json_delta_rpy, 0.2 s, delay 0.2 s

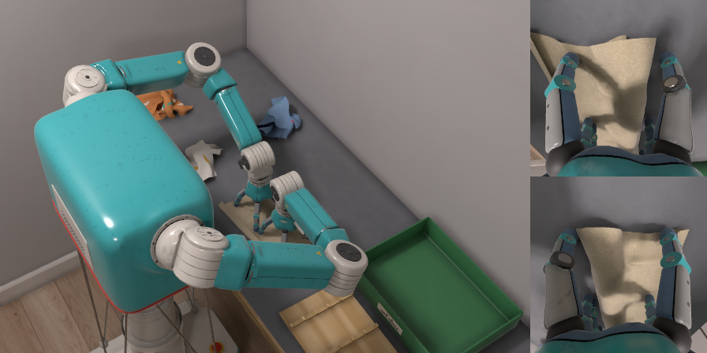R 385 -109 17, 7 2 -100, -71 70 -3, 126, tips 0 -72 123, 73 0 123, 0 73 123, -73 0 123. L 380 9 16, 6 -1 -100, 71 71 4, 126, tips 0 73 123, 72 0 124, 0 -72 123, -73 0 123. Base. Camera -270 -937 1484, 37 53 -76, 83 -55 2

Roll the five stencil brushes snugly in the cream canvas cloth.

{"right": {"position": {"x": 5.2, "y": -0.6, "z": 9.1}, "rotation": {"roll": 0.0, "pitch": 1.3, "yaw": 0.0}}, "left": {"position": {"x": 5.6, "y": 0.2, "z": 9.5}, "rotation": {"roll": -0.1, "pitch": 1.4, "yaw": 0.0}}}
